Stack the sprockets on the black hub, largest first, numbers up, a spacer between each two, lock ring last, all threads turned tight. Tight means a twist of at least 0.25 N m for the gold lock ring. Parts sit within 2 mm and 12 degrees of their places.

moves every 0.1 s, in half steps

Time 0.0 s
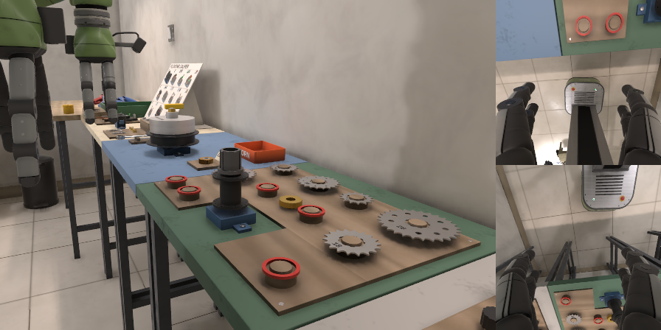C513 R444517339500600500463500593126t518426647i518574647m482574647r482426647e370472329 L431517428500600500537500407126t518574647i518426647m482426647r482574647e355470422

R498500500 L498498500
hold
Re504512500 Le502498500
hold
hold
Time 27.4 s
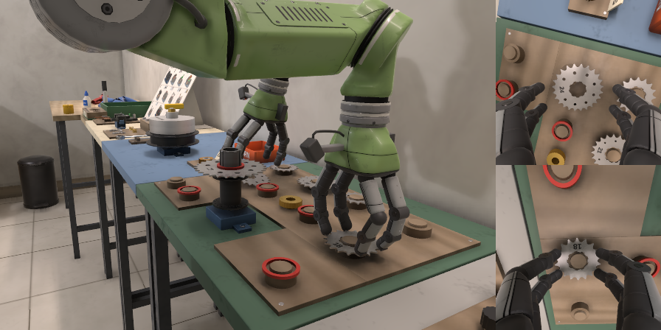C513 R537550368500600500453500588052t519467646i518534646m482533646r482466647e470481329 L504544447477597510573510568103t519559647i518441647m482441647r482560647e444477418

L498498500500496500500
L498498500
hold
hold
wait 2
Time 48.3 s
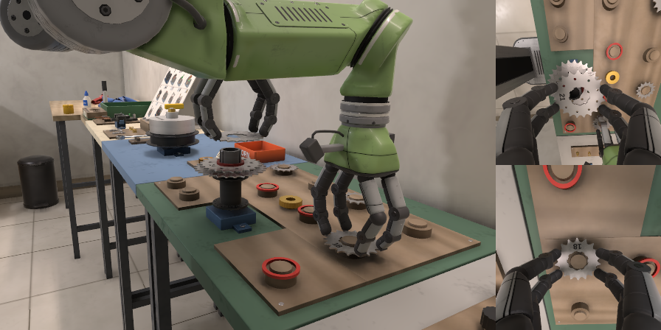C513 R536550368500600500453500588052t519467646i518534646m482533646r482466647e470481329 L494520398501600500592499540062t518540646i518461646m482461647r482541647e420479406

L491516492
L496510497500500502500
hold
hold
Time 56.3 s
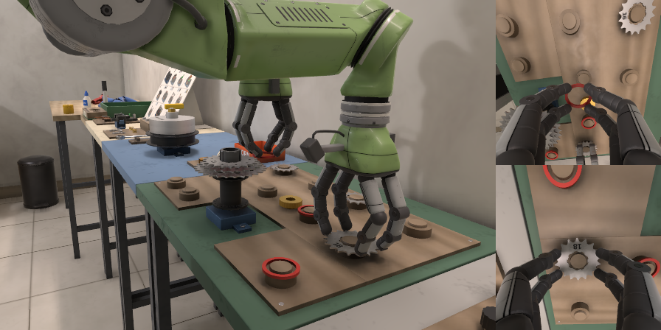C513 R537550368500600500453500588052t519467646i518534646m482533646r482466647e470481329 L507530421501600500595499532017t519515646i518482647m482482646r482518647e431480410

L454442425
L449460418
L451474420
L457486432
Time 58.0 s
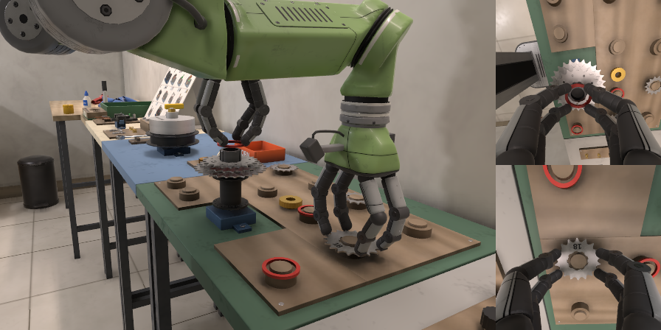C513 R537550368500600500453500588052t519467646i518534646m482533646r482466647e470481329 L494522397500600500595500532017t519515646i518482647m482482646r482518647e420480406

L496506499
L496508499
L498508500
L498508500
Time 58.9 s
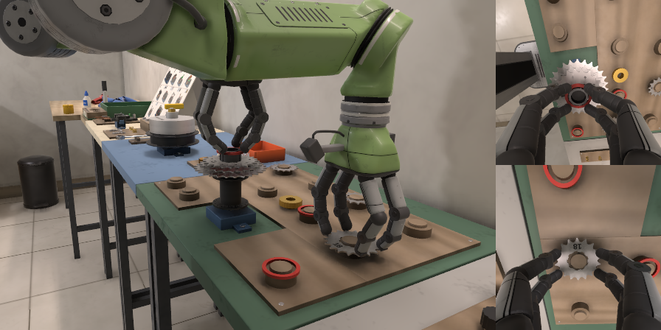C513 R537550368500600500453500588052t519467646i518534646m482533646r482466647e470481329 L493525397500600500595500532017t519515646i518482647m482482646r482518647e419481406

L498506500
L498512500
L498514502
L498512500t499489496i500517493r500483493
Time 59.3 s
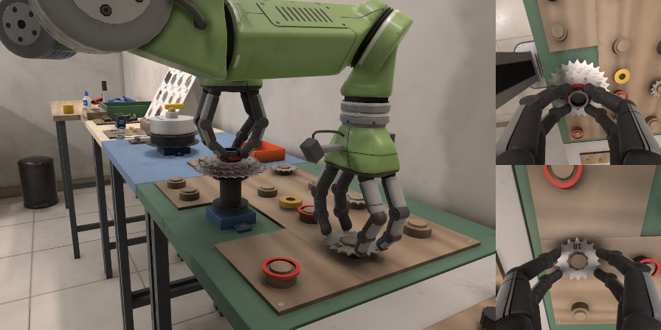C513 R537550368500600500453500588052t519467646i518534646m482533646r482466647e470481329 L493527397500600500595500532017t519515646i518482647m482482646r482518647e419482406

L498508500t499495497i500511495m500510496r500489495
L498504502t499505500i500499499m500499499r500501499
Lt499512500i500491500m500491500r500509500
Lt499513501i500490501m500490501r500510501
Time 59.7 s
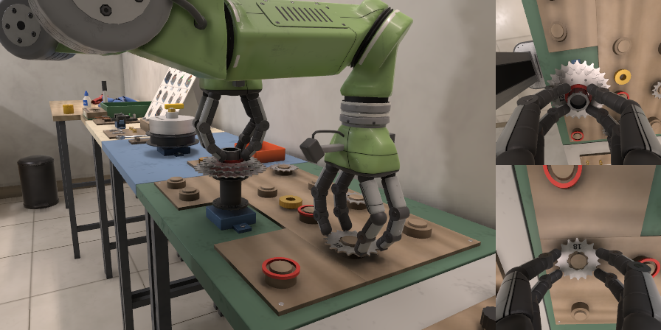C513 R537550368500600500453500588052t519467646i518534646m482533646r482466647e470481329 L493528397500600500595500532029t518523646i518478646m482478646r482522646e418482406

L498500500t500508501i500491501r500509501
Li500496500r500504500
R498496500 L498496498t500502500i500497500m500497500r500503500
R498486500 L498486500t500507500i500493500m500493500r500507500
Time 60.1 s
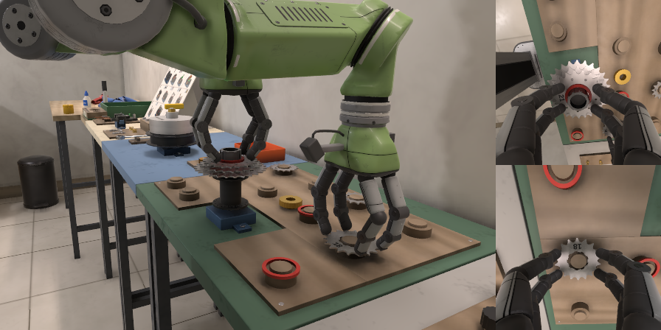C513 R537550368500600500453500588052t519467646i518534646m482533646r482466647e470481329 L493528397500600500595500532041t518528647i518472647m482472647r482528647e418482406

R493470503 L500476502t500512500i500488500m500488500r500512500
R477450516 L505464517t500512500i500488500m500488500r500512500
R456436531 L512460535
R436434544 L524474561500502500500
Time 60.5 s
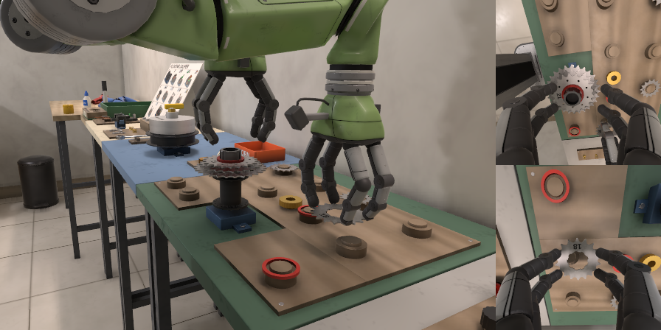C513 R530539372501600500453501588052t519467646i518534646m482533646r482466647e467479328 L496521402500600500595500532066t518542647i518459647m482459647r482541647e420479406

R426436552 L532496583i500498500
R421440555 L537514594
R419442557 L539526594m500499500
R417444559500498502500 L541530592
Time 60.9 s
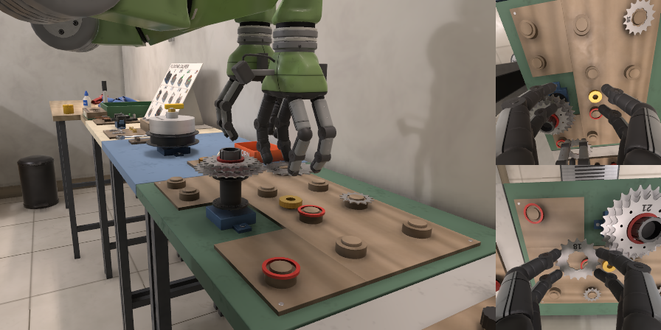C513 R514526384501600500453501588052t519467646i518534646m482533646r482466647e462475327 L504525422500600499595501531068t518542647i518458647m482458647r482542647e428478410

R417446557 L539530592
R419454555 L539530592502502498500
R424466552 L539530592
R438488542 L539530592
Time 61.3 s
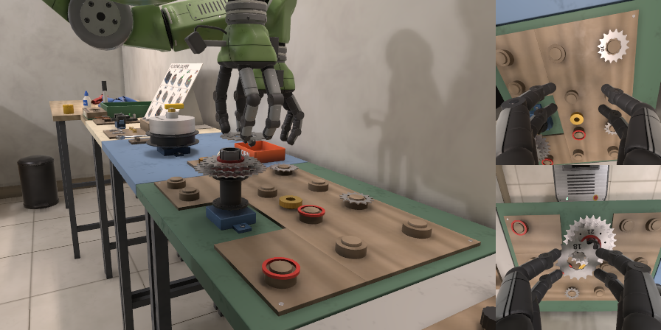C513 R498518395501600499452501588052t519467646i518534646m482533646r482466647e460471329 L512531442499600499595501531068t518542647i518458647m482458647r482542647e438477417

R456510529 L539532590
R475520516 L538532586
R491520507 L533532577
R498512500 L528528562
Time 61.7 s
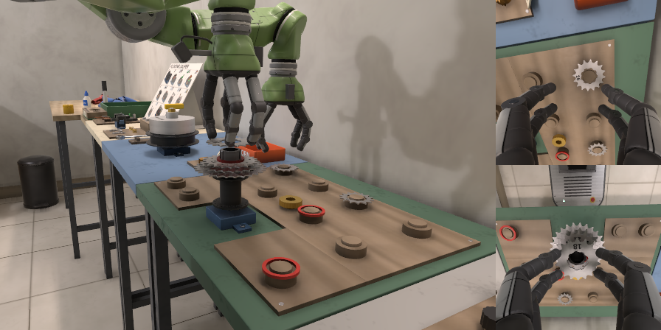C513 R494522398500600499452501588052t519467646i518534646m482533646r482466647e459471330 L520538460499600499595501531068t518542647i518458647m482458647r482542647e449473426

L520526546503502496500
L512520526
L504516511
L500508502
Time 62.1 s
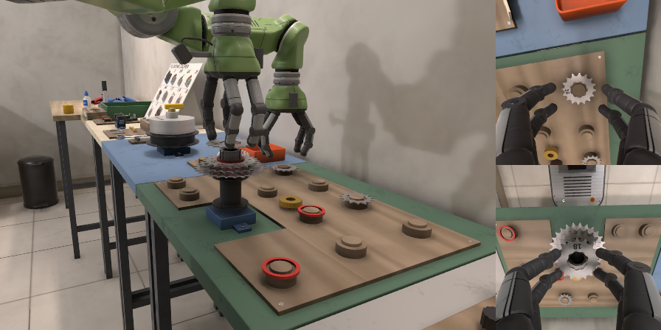C513 R494522398500600500452501588052t519467646i518534646m482533646r482466647e459471330 L522543465500600500595500530068t518542647i518458647m482458647r482542647e453471430

hold
hold
L500498498500500500500
hold
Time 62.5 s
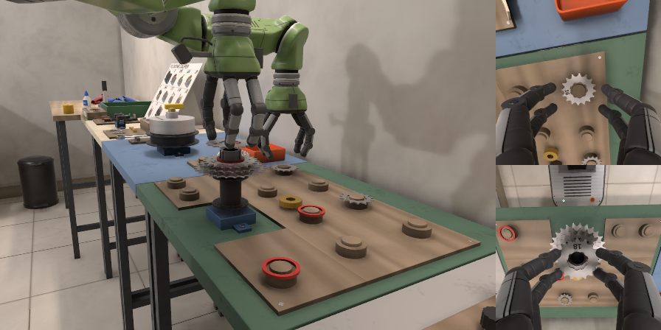C513 R494522398500600500452500588052t519467646i518534646m482533646r482466647e459471330 L522543465500600500595500530068t518542647i518458647m482458647r482542647e453471430

hold
hold
R498502498
R498508498500498500500
R498510498
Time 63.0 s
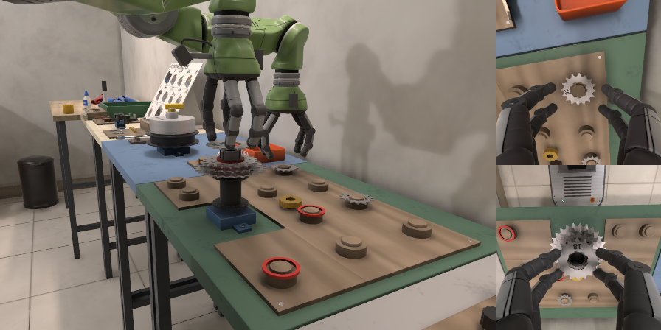C513 R494523398500600500452500588052t519467646i518534646m482533646r482466647e459472330 L522543465500600500595500530068t518542647i518458647m482458647r482542647e453471430

R498510498
R498510498
R498508498
R498504498
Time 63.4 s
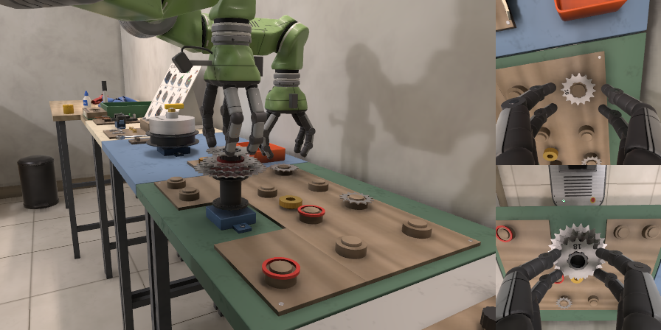C513 R494525398500600499452501588052t519467646i518534646m482533646r482466647e459473329 L522543465500600500595500530068t518542647i518458647m482458647r482542647e453471430

hold
hold
R498504498 L498510498
R498508498 L498522498
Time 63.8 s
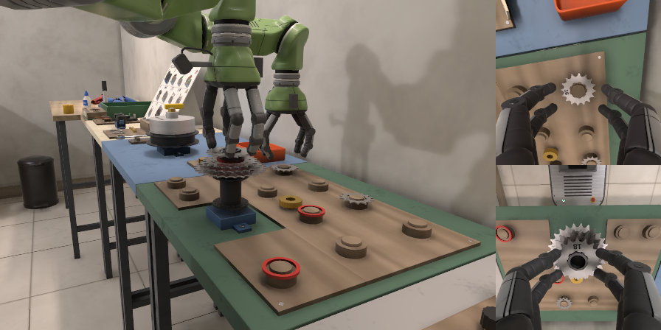C513 R494526398500600500452500588052t519467646i518534646m482533646r482466647e459473329 L522544465500600500595500530068t518542647i518458647m482458647r482542647e454471430

R498510498 L498530498
R498508498 L500528498t500497500i500503500m500503500r500497500
R498506498t500506499i500488498m500489498r500512498 L498520498t500492500i500508500m500508500r500492500
Rt500497500i500499500m500501500r500500499 L498510498t500488500i500512500m500512500r500488500
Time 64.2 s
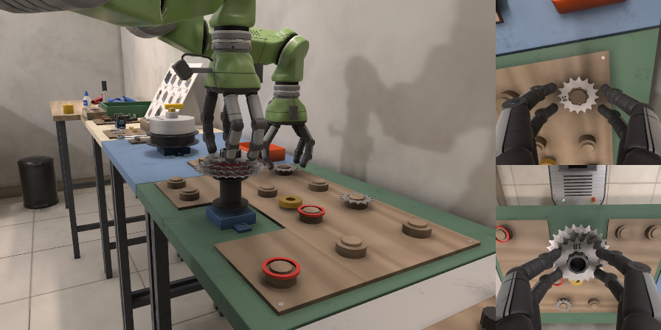C513 R494528398500600499452501588052t519467646i518534646m482533646r482465647e459474329 L522550465500600500595500530062t518539647i518461647m482461647r482539647e455471431

Rt500491500i500508500m500509500r500492500 L498504498t500488500i500512500m500512500r500488500
Rt499489500i500510500m500511500r500491500 Lt500489500i500512500m500512500r500489500
Ri500510500m500511500 Lt500498499i500505499m500505499r500495499
Rt500497500i500504500m500505500 L498502500500502500500t500492498i500513497m500512497r500488497
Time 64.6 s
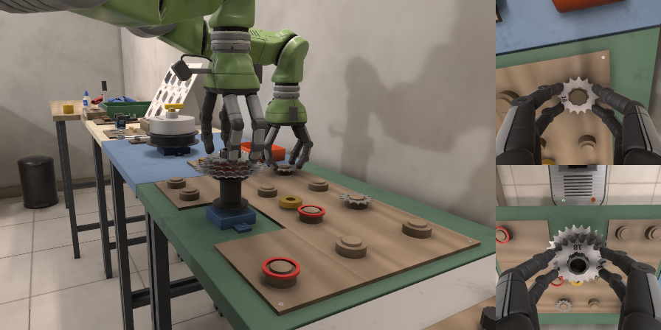C513 R493528397500600499452501588070t518457646i518543646m482542647r482458647e459474329 L522550465501600500595499530042t518528647i518470647m482470647r482530647e455471431

Rm500501500r500499500 Li500513496m500513496r500486496
Lt500491498i500514497m500514497r500484496
R498498500 L496502497t500490497i500515496m500515496r500483495
R498488500 Lt500489497i500517496m500517496r500482495
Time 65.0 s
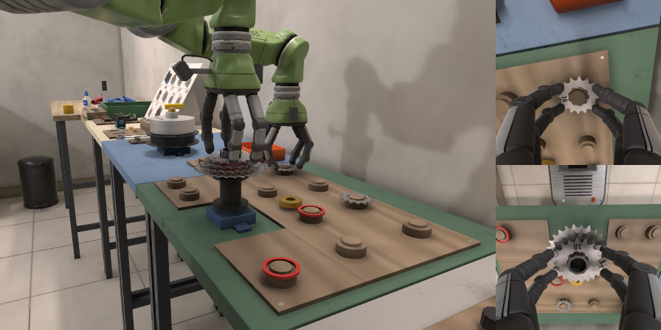C513 R494528398500600499452501588072t519456646i518544646m482544647r482457647e459474329 L523550465501600500596499529042t519528647i518470647m482470647r482531647e455471431

R500474498500502500500t500503500i500497500m500497500r500503500 Lt499488497i500518495m500518495r500480495
R514462498500504500500t500509500i500491500m500492500r500508500
R533462498t500512500i500488500m500488500r500512500
R560482494500504500500t500503500i500496500m500496500r500504500
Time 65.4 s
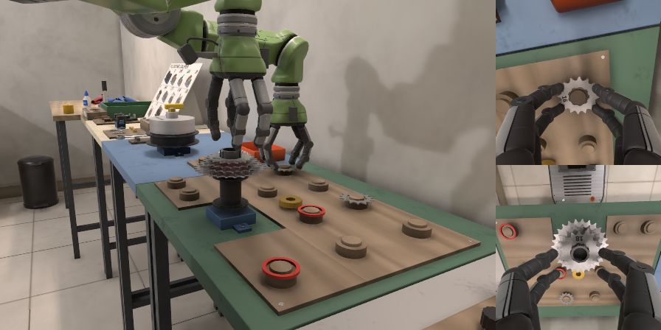C513 R497521397500600500453500588057t519464646i518537646m482537647r482463647e460471331 L522550465501600500596499529042t519528647i518470647m482470647r482530647e455471431

R582506494500504500500t500506499i500490499m500490499r500510499
R592530494500504498500t500503500i500497500m500496500r500504500
R590544493500504498500i500496500m500495500r500505500
R583554492500504498500t500508499i500490498m500490498r500510498
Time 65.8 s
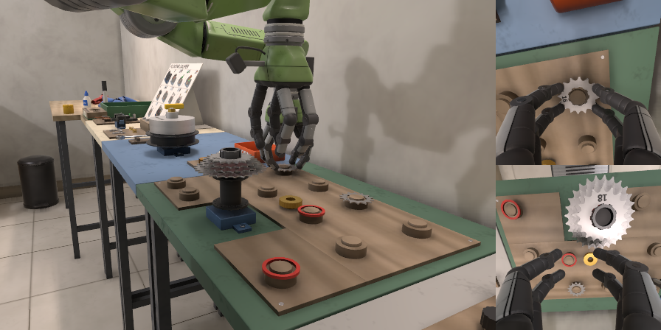C513 R515526396500600500456500590046t519469646i518531646m482530646r482470646e468472337 L523550465501600500596499529042t519528647i518470647m482470647r482530647e455471431

R568558493500504498500t500501500i500500501m500501500r500499500
R545558496500504498500i500502501
R525552496m500505501
R511540498501502496500
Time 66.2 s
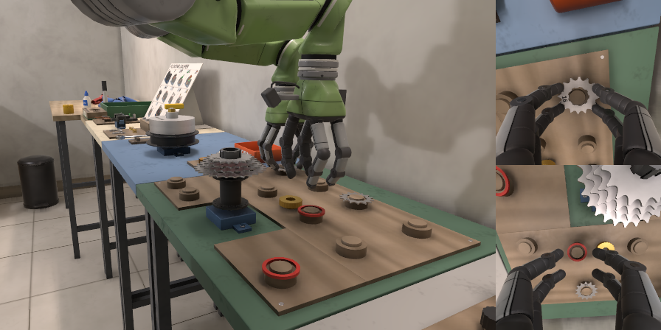C513 R526538396499600499458500591044t519470646i518530647m482530646r482470646e473475340 L523550465501600500596499529042t519528647i518470647m482470647r482530647e455471431

R500524498500502498500
R498510500
R498502500
hold
hold
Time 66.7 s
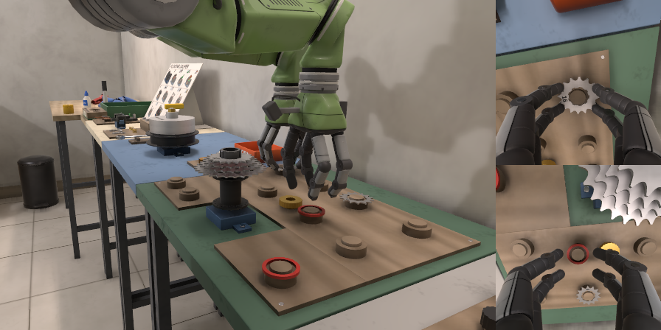C513 R527541396500600499459501591044t519470646i518530647m482530646r482470646e473476340 L523550465501600500596499529042t519528647i518470647m482470647r482530647e455471431

hold
R498514498
R500528498
R500534498
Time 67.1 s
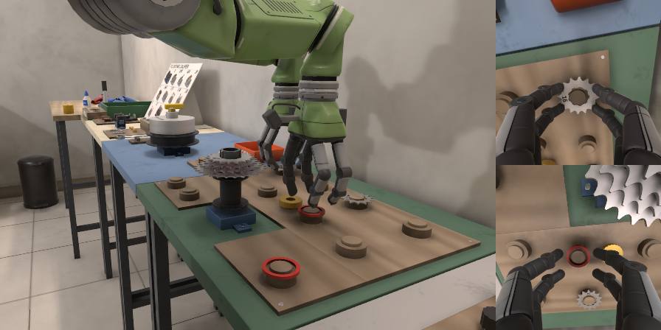C513 R527545395500600499459501591044t519470646i518530647m482530646r482470646e474476340 L523550465501600500596499529042t519528647i518470647m482470647r482530647e455471431

R498532498t500502500i500497500m500498500r500502500
R498526498t500507500i500491500m500492500r500508500
R498514500t500511500i500488500m500488500r500512500
Rt500511500i500488500m500488500r500512500
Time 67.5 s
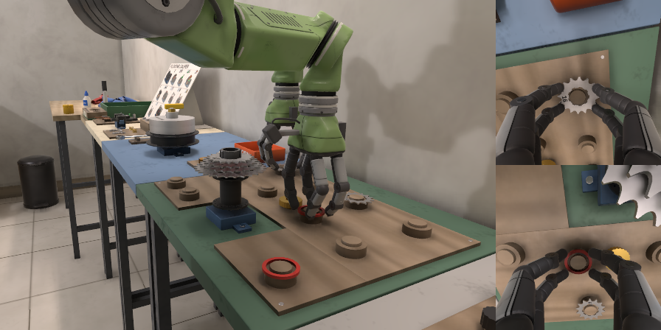C513 R527550395500600499459501591027t519479646i518521647m482522647r482478647e474478340 L523550465501600500596499529042t519528647i518470647m482470647r482530647e455471431

R498502498t500509500i500494499m500494500r500510500
Rt499500500i500498499m500499500r500501500
Rt500503498i500491496m500493497r500507497
Rt500504498i500489497m500490497r500508497
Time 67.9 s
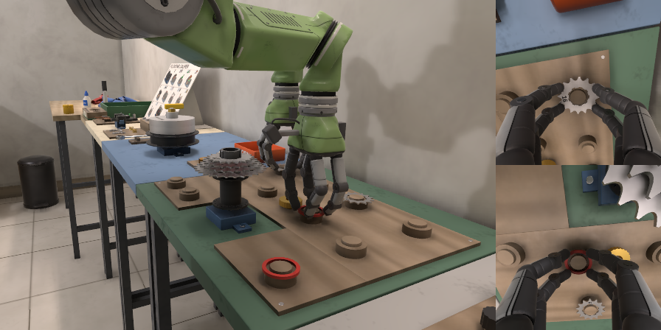C513 R527550395500600500459501591021t518481646i518518646m482519646r482481646e474478340 L522550465501600500596499529042t519528647i518470647m482470647r482530647e455471431

Ri500491497m500491497
R498500498t500504499i500492498
R498488498t500505498i500491497m500492497r500509497
R496472497t500506498i500489496m500491497r500511496
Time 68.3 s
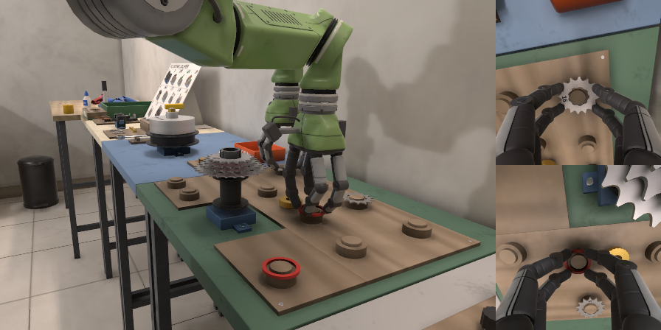C513 R527548395500600499459501591018t519483645i518517646m482517645r482480647e474477340 L523550465501600500596499529042t519528647i518470647m482470647r482530647e455471431

R492444501t500506498i500488496m500490497r500513496e495496495
R482420501t500507498i500487495m500489496r500514495
R463408502i500485495m500488496r500516495
R443410502t499509497i500484494m500487495r500517494
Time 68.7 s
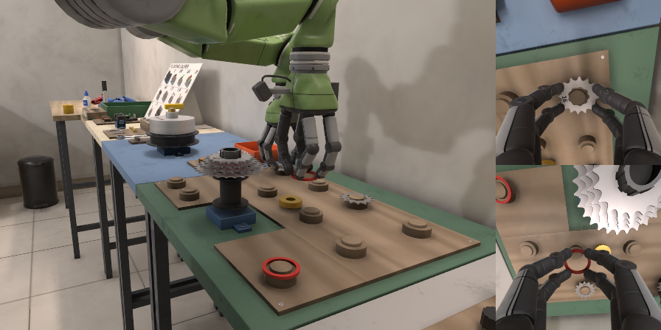C513 R522532395501600500459500591017t519484646i518516646m482516645r482480647e471475338 L523550465501600500596499529042t519528647i518470647m482470647r482530647e455471431

R422424505
R410438505
R406454504
R408468504
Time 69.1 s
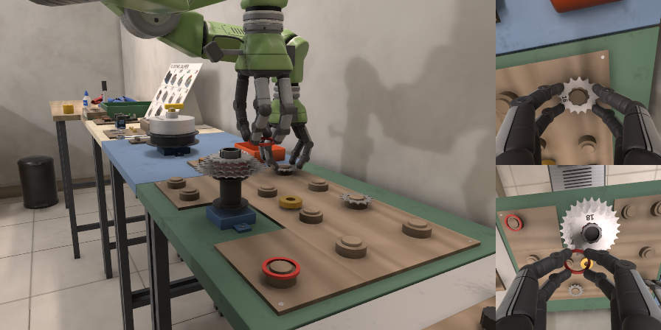C513 R503520396501600500459501591017t519484646i518516646m482516645r482480647e463471333 L523550465501600500596499529042t519528647i518470647m482470647r482531647e455471431

R422486505
R441504502
R467514500
R488518500
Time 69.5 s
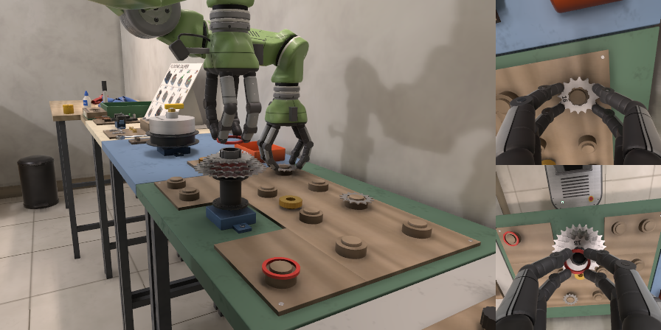C513 R493521397501600499459501591017t519484646i518516646m482516645r482480647e459471329 L523550465501600500596499529042t519528647i518470647m482470647r482531647e455471431

hold
R498504500
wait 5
R500502500
R500506502
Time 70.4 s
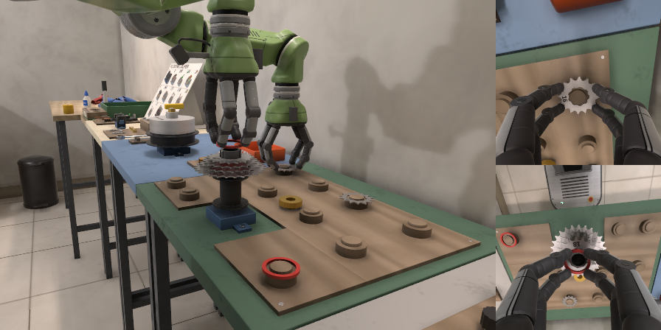C513 R493522397500600499459500591017t519484646i518516646m482516645r482480647e459471329 L523550465501600500596499529042t519528647i518470647m482470647r482530647e455471431

R498510502
R498510500
R498508500
R500506500
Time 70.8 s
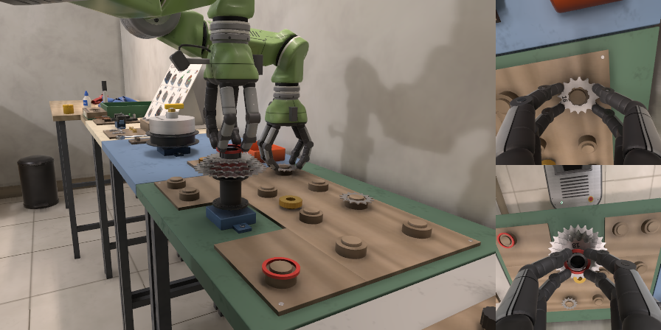C513 R493524398500600499459501591017t519484646i518516646m482516645r482480647e459472329 L523550465501600500596499529042t519528647i518470647m482470647r482530647e455471431

R498504498
R498502498
hold
hold
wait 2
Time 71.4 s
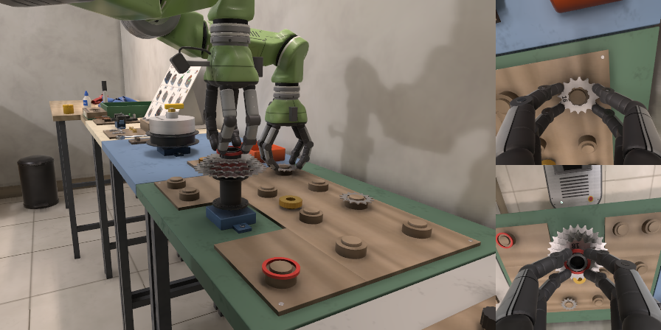C513 R493525398500600500459500591016t519484646i518516646m482516645r482480647e459472329 L523550465501600500596499529042t519528647i518470647m482470647r482530647e455471431

R498506498
R498512498i500485494m500487495r500517493
R498510498t499504498i500491496m500493497r500512495
R498504498t499495500i500503499m500504500r500500498
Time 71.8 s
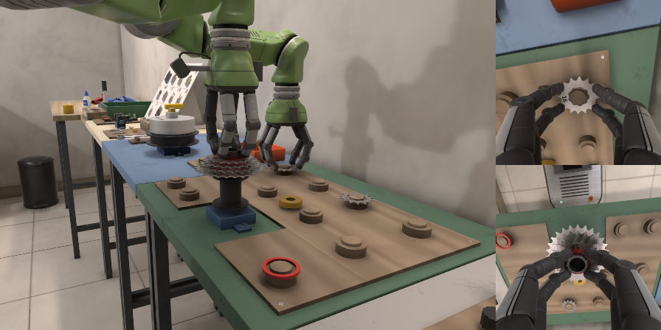C513 R493527398500600499459501591017t519484645i518516646m482516645r482480647e459473329 L523550465501600500596499529042t519528647i518470647m482470647r482530647e455471431

R498502498t499489501i500511501m500511502r500493500
Rt499488501i500512500m500512501r500491500
Rt500492501i500510501m500509501
Rt500497500m500507500
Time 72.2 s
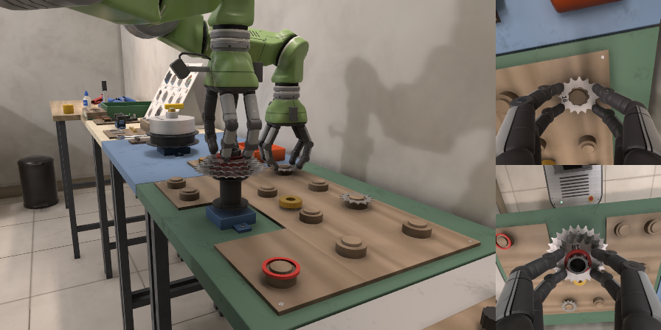C513 R493527397500600500459501591040t518472646i518528646m482526646r482473646e459473329 L523550465501600500596499529042t519528647i518470647m482470647r482531647e455471431

Ri500501500
hold
hold
Rm500500501
R500502500i500500501
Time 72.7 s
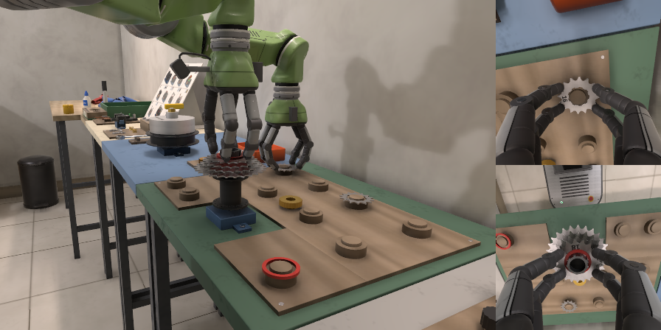C513 R493527398500600500459500591040t518472646i518528646m482529646r482472646e459473329 L523550465501600500596499529042t519528647i518470647m482470647r482531647e455471431

hold
R498502498
R498502498r500500501
R498496498500498500500t500498500i500504500m500503500r500497501 L496496497
R498484498500490500500 L496486497
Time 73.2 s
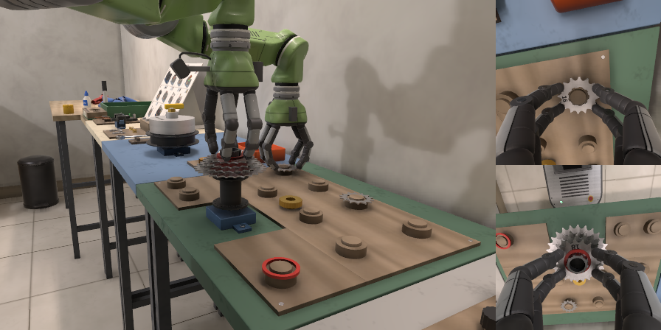C513 R493527398500600500459500591040t518472646i518528647m482529647r482471647e459473329 L522550465501600500596499529042t519528647i518470647m482470647r482530647e454471431

R502470488500482500500r500498500 L494472489
R507460471500474500500i500501500m500501500 L485462467
R515470446500468500500m500499500 L473456443
R524492421500466498500e481514458 L465454423
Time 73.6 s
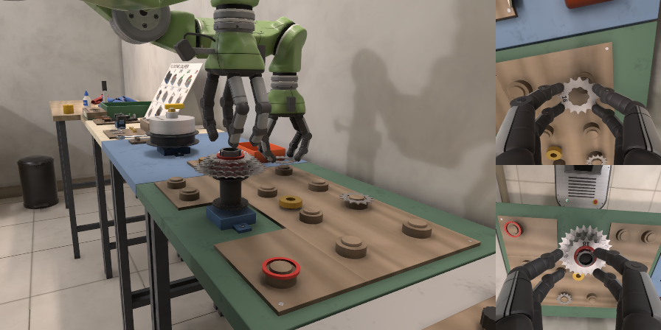C513 R495520392500600500443500582046t518470646i518531647m482531647r482469647e458471325 L520543459501600500596499529042t519528647i518470647m482470647r482530647e449474426

R531516404500466498500 L461454410
R531532402500466500500 L459458408500498502500
R533538404498466500500 L459460408
R532542406498466500500 L459460408e454502464
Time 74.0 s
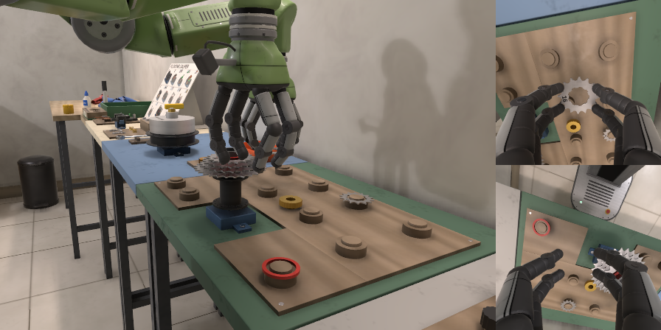C513 R502526372500600501424499565046t518470646i518531647m482531647r482469647e450476316 L511534440501600501595499530042t519528647i518470647m482470647r482530647e438479417

R530544410498466498500 L459460408e455498466
R527546415498468498500 L459462408e458496471
R523546427498468498500 L457462407
R518544444498466498500 L459460408
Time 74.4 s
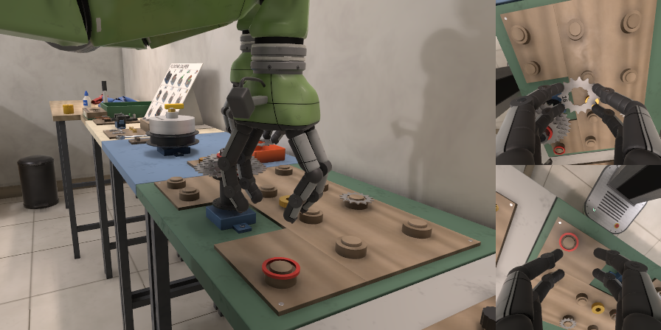C513 R508535354500600500411499545046t518470646i518531647m482531647r482469647e443480313 L503525420501600501595499530042t519528647i518470647m482470647r482530647e428478410

R512536464498470498500 L461464410
R505528483498476500500 L462470414
R501516494500484498500 L466484425
R500506500500494498500 L474500441
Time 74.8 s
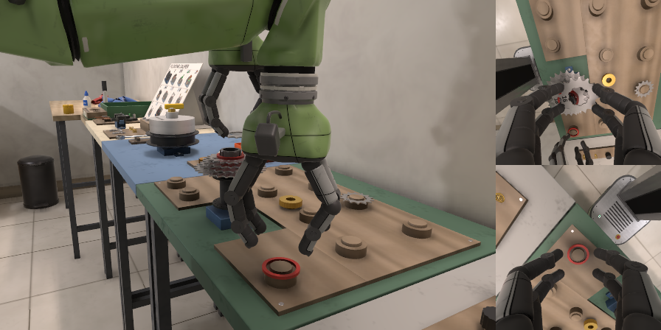C513 R510542349500600500404500528046t518470646i518531647m482531647r482469647e442482314 L496519403501600501595499530042t519528647i518470647m482470647r482530647e421478406

L482510462
L491516482
L497514495
hold
